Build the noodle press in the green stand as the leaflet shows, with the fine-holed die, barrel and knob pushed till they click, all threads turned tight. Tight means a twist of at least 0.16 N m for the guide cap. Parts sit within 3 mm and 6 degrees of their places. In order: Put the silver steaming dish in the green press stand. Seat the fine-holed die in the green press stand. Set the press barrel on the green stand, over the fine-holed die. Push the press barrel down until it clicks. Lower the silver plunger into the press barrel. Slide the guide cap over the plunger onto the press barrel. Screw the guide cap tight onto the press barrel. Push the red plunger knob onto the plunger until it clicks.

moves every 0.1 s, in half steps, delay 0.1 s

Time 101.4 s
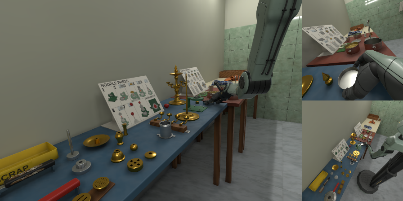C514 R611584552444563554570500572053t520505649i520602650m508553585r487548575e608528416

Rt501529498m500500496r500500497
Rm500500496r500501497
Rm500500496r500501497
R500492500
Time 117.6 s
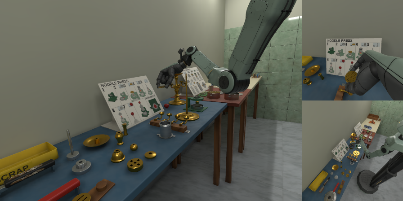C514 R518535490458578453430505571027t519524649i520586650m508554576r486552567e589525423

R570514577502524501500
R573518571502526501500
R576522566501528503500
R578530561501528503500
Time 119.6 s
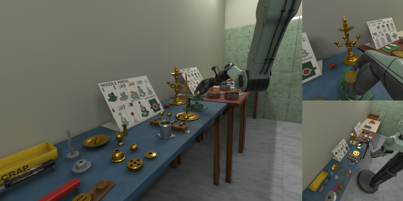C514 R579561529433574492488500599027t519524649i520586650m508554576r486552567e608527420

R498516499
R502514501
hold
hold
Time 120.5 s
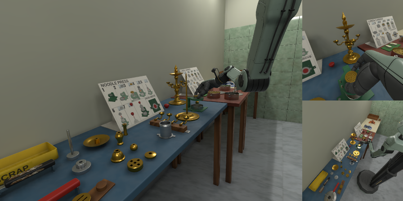C514 R579564529433573492488500599028t520523649i520587650m508554576r486552567e609527420

Rt500499500i500501500
Ri500502500
Rt500495500i500506500m500500501r500500501
Rt499493500i500508500m500499506r500498505
R500502500t499493500i500508500m500500507r500496508
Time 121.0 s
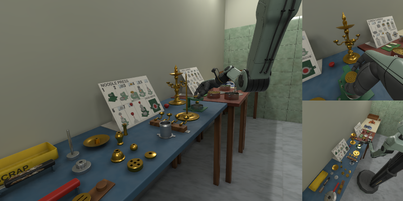C514 R579564529433573492488500599032t520521649i520590650m508554576r486552567e609527420

Ri499506500m500500507r500497508
R504492500t498497500m500500507r500499507
R509472500i499502500m500499506r500500505
R519454503t500501500m500499505
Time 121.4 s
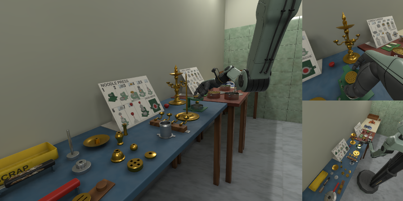C514 R580563529433573491488501599041t519515649i519597650m508553586r487549577e609527420

R531446506t501506500i501496500m500500501r500500501
R530458503t500502500i500499500m500500501r500500501
R515480501i500499500
Rt500504500i500495500m500500499r500500499
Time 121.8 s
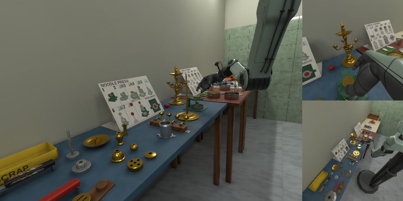C514 R585553530433573492488500599037t519518649i520595650m508552589r487549579e611526422

Rt500501500i500498500m500500501r500499500
Rt500503500i500497500m500501500r500500499
Rt500498500i500501500m500500501r500500501
R500498500
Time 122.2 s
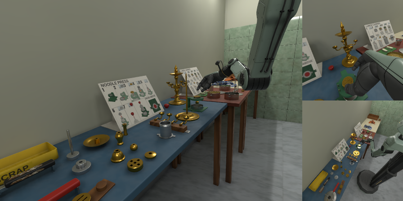C514 R585553530433573492488500599034t519520649i520593650m508553589r487548579e611526422

R500490500e500492500
R500478500e500478500
R500462500e500464500
R500452500e500458500
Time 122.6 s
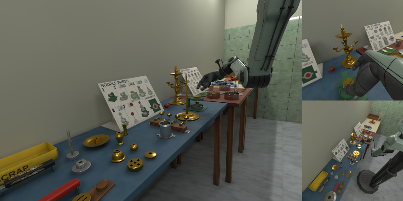C514 R585548530433573492488500599036t519518649i520593650m508552590r486548580e611521422

R500450500e500458500
R500458500e500460500
R500460500e500460500
R500460500e501460498
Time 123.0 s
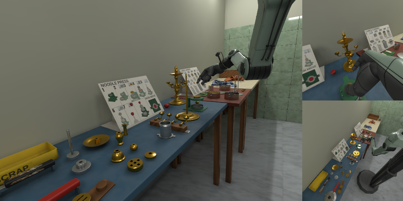C514 R585538530433573492488500599036t519518649i520593650m508552590r486548580e611512422

R500462500e501460498
R500462500e499460497
R498464499e499460497
R498476499e499464497
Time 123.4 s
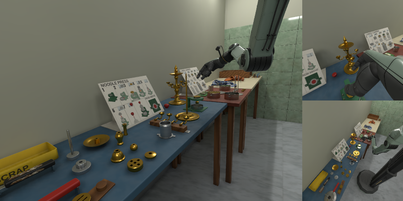C514 R585529530433573492488500599036t519518649i520593650m508552590r486548580e611503422

R500492500
hold
hold
hold
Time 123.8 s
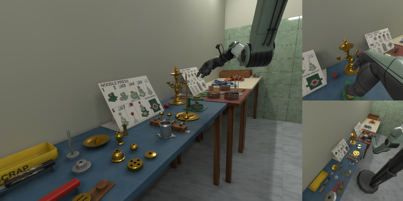C514 R585528530433573491488500599036t519518649i520593650m508552590r486548580e611501422

hold
R486494476500496500500t500498500i500502500
R468488453501492498500t500495500i500506500
R451482435501486498500t500492500i500509500
R441476425499482497500t500490500i500510500
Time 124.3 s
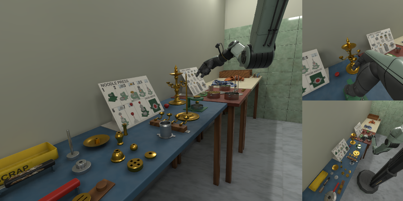C514 R581527523434574489484500599040t519515649i520597650m508552590r486548580e608504416

R437472423497478496500
R434468425497474496500
R432468429497472496500
R428468431497470496500
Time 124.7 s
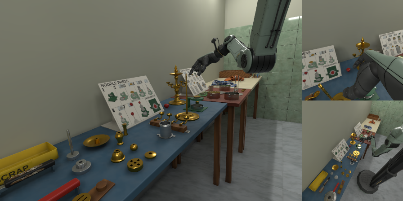C514 R567520506439576478468501595053t519507649i519605650m508552590r486548580e604506410

R425470432497468496500
R424474431497470496500
R422482430499470497500
R422492430498470499500
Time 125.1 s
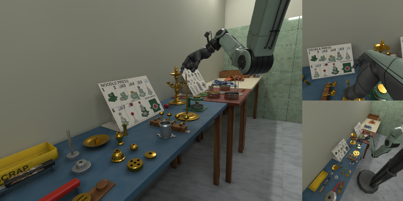C514 R550514490448578465448504585053t519507649i520605650m508552590r486548580e599507408

R422506430498474499500
R427520429500478500500
R436538429499482502500
R447552430500486504500
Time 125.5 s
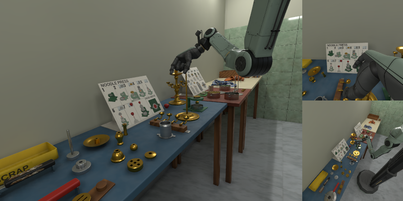C514 R534517474457579456433505574053t519507649i520605650m508552590r486548580e596509401

R458566434499490506500
R468576437499494506500
R479584438499498506500
R489586441499500506500
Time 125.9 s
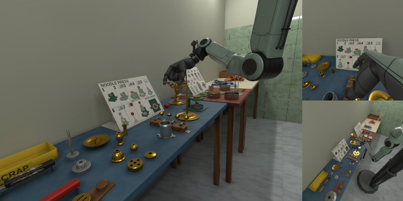C514 R525532460457577453428503569053t519507649i520605650m508552590r486548580e598511386

R494588444499502506500
R497590446
R504592447501502503500
R507588449501502503500
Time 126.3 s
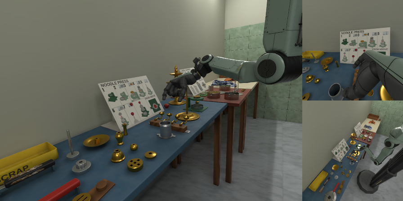C514 R524552447455575452428501569053t519507649i520605650m508552590r486548580e602511373

R506574455499500502500
R505556466
R502530483
hold
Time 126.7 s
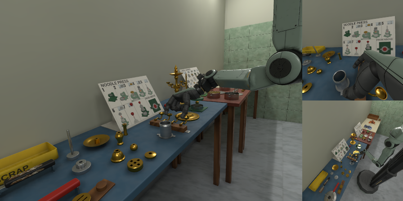C514 R525567439454575452428500570053t519507649i520605650m508552590r486548580e604511368

hold
R500500500
R498502499t500502500i500499500
R488508493t500505500i500496500
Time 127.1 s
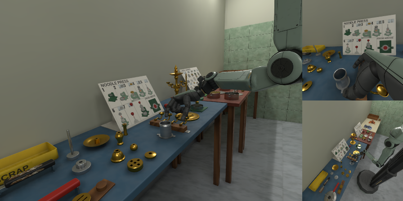C514 R525568438454575452428500570053t519507649i520605650m508552590r486548580e604511368

R474514486
R465520481t501504500i500496500
R462524477m500500499r500500499
R468522476t501506500i501494500m500500497r500500497
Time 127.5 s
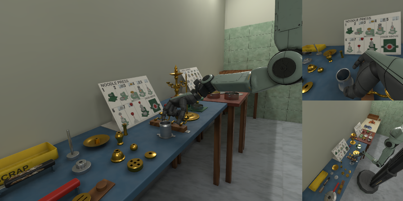C514 R518572434454575452428500569046t520512649i520601650m508552590r486548580e605511368

R473518479t499500500i500499500m499500500r500499500
R480516482t500499500m500500501r500500501
R486512488t500498500
R493506492
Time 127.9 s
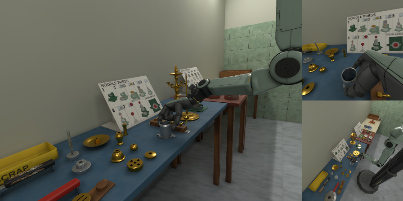C514 R513576430454575452428500569044t520513649i520599650m508552589r486548580e606511369

hold
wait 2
Rt500504500i500497500
Rt500505500i500495500
Rt500505500
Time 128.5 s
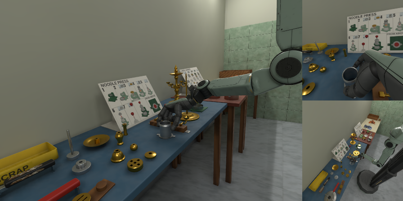C514 R513576430454575452428500570042t520514649i520598650m508552589r486548580e606511368

Rt500504500i500495500
Rt500504500i500495500
Rt500504500i500495500
Rt500499500i500495500
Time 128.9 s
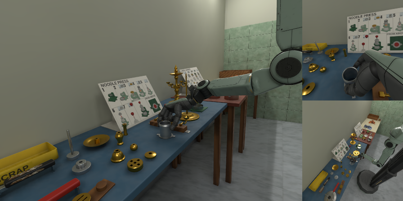C514 R513576430454575452428500570034t520519649i520592650m508552589r486548580e606511368

Rt500504499i500495499
Rt501514498i502486498m500500497r500500497
Rt502525495i503478495m500500496r500500496
Rt502526495i503476495
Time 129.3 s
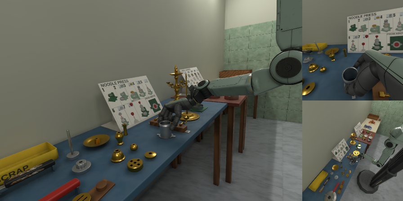C514 R513576430454575452428500570032t520520648i520590650m508553587r486549577e606511368

Rt502527495i503474494m500500496r500500497
Rm500500496r500500497
Rm500500496r500500497
Rm500500496r500501497
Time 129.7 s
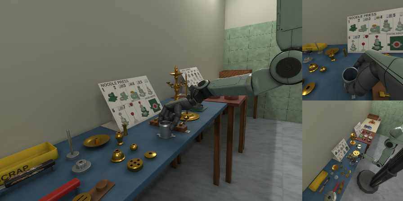C514 R513576430454575452428500570031t520521649i519589650m508553582r487549574e606511368

R500494500m500500496r500501497
R500482500
R489464517500504500500m500500497r500501497
R470448543501512498500
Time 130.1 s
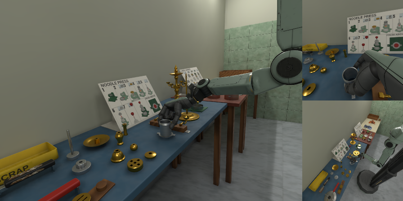C514 R512572431453575453429500571031t520521649i519589650m508553578r486550570e606511368

R458440564500516496500t501527494m500501498r500501498
R459442576500516496500
R465444581500518496500m500501499r500501499
R473446583500520496500
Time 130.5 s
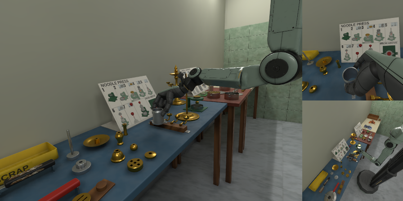C514 R503559448450576459439502579032t519521649i519589650m508554576r486551568e600511378

R479444584502522496500
R488444585502522496500
R497446585500524496500
R505446587499526497500
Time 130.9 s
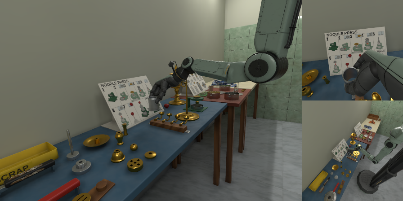C514 R500547467446578468453504588032t519521649i519589650m508554576r486551568e594511387

R512448586501530498500
R523450583501532498500
R534452580501534498500
R542456577501534498500
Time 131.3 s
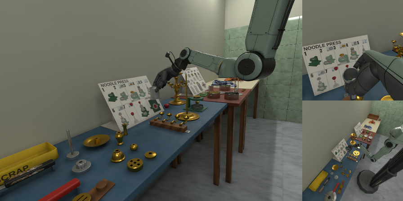C514 R505536487441578482476505597032t519521649i519589650m508554576r486551568e591510395

R548464571501536498500
R553470565501536498500
R558476557500536500500
R562482550502536501500
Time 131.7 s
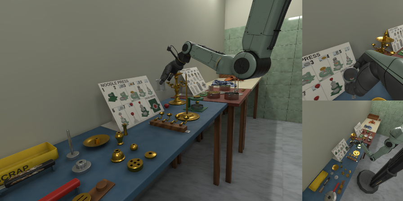C514 R517529502438579498503505600032t519521649i519589650m508554576r486551568e591509398

R563490543503536499500
R565496540502536501500
R567502536502536501500
R570508531503536499500
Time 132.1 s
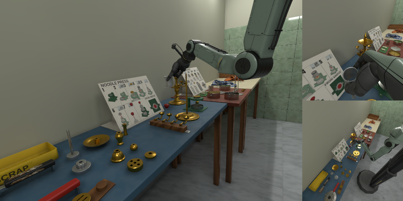C514 R532527512439578516530504595032t519521649i519589650m508554576r486551568e592509397

R570512527503536499500
R571518525502536501500
R573526521502536501500
R572532519504536500500
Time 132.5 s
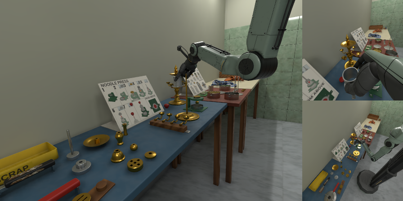C514 R548531519445577533555503584032t519521649i519589650m508554576r486551568e594510394

R572536519504536500500
R575542518503536499500
R579548518503536499500
R581552519503536499500
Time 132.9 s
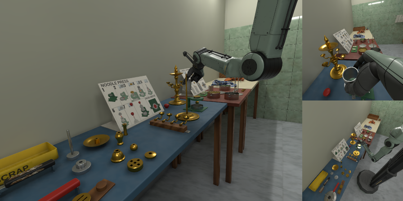C514 R565540524456575549575501566032t519521649i519589650m508554576r486551568e596510392

R574548519501532498500
R559538521501524498500
R540526515501516498500
R518512505
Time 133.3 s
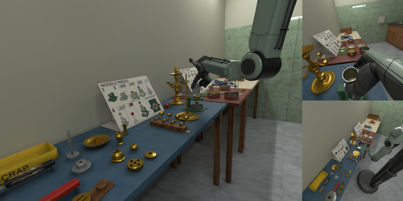C514 R579548528466575557586501551032t519521649i519589650m508554576r486551568e596510394

R503502499
hold
hold
hold
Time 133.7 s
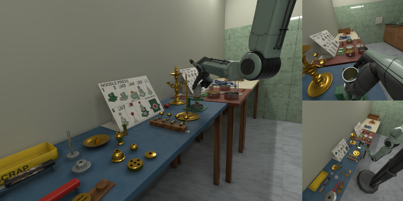C514 R580548528467575557587500550032t519521649i519589650m508554576r486551568e596510394

R498506499
R496512500
R496516500
R498514499
